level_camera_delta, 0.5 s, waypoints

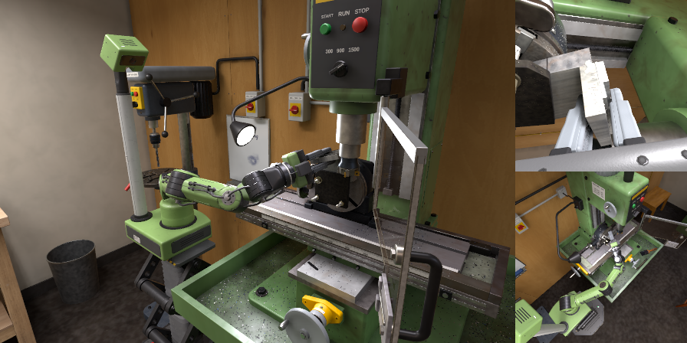R 192 227 839, 90 -26 35, -33 -93 18, 24. Camera 695, -1 30 95, 100 2 0

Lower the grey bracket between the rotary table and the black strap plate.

R500505501501499497495
